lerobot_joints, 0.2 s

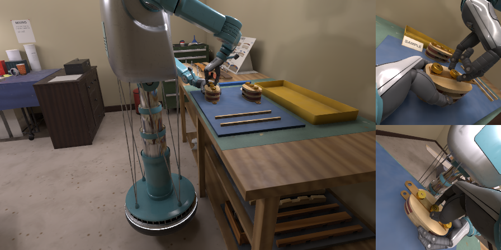R joints 63 17 -90 76 99 -91 -114, 336 -77 952, 0 0 -100, -99 14 0, 9, tips 15 30 124, 16 64 125, 7 44 65. L joints 29 25 -83 75 20 15 96, 341 -61 901, -25 -92 -31, -97 24 6, 71, tips 16 -3 124, 22 -90 125, 4 -88 125. Torso joints 467. Base. Camera -218 -1164 1266, 32 85 -41, 93 -37 -5
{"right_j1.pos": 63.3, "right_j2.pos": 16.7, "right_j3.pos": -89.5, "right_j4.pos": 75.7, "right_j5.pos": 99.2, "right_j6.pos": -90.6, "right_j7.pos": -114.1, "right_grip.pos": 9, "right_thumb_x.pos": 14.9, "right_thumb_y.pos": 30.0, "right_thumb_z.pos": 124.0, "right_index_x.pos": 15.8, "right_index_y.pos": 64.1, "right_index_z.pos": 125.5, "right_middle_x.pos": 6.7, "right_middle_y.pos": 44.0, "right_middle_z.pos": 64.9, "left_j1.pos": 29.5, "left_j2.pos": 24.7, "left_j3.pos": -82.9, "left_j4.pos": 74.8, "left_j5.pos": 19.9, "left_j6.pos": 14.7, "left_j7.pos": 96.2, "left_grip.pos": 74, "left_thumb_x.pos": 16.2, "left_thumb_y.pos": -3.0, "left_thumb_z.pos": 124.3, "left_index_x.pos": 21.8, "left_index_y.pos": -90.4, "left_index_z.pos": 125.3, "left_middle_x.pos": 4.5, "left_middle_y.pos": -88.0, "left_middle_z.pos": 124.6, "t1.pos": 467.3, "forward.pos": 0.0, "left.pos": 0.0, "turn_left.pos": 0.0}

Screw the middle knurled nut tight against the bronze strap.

{"right_j1.pos": 58.8, "right_j2.pos": 26.1, "right_j3.pos": -84.0, "right_j4.pos": 84.2, "right_j5.pos": 99.0, "right_j6.pos": -77.6, "right_j7.pos": -92.6, "right_grip.pos": 0, "right_thumb_x.pos": 17.0, "right_thumb_y.pos": 39.6, "right_thumb_z.pos": 121.8, "right_index_x.pos": 17.1, "right_index_y.pos": 52.8, "right_index_z.pos": 122.4, "right_middle_x.pos": 6.7, "right_middle_y.pos": 43.9, "right_middle_z.pos": 63.6, "left_j1.pos": 29.7, "left_j2.pos": 24.7, "left_j3.pos": -83.3, "left_j4.pos": 74.9, "left_j5.pos": 20.1, "left_j6.pos": 14.3, "left_j7.pos": 96.7, "left_grip.pos": 58, "left_thumb_x.pos": 19.8, "left_thumb_y.pos": -17.1, "left_thumb_z.pos": 124.3, "left_index_x.pos": 21.5, "left_index_y.pos": -78.3, "left_index_z.pos": 125.3, "left_middle_x.pos": 2.5, "left_middle_y.pos": -85.8, "left_middle_z.pos": 124.7, "t1.pos": 467.2, "forward.pos": 0.0, "left.pos": 0.1, "turn_left.pos": 0.0}
